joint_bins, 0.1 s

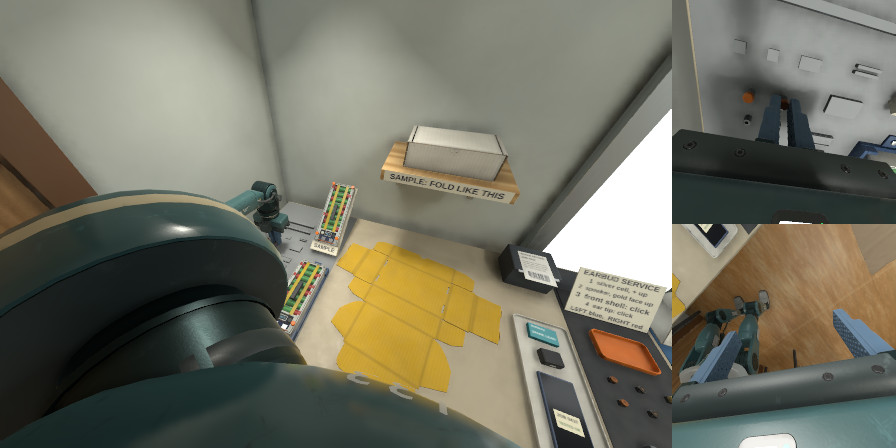R joints 30 107 -6 123 -64 102 -150, 284 -395 400, 0 0 -100, 0 -100 0, 110. L joints -3 58 8 66 -121 81 1, 322 632 25, 0 0 -100, 43 -90 0, 10. Torso joints 477. Base. Head 47 41. Camera 87 62 611, 51 55 -66, 73 -68 0

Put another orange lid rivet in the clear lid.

128 128 128 128 128 128 128 255 124 130 131 135 130 131 132 14 128 128 128 128 128 128
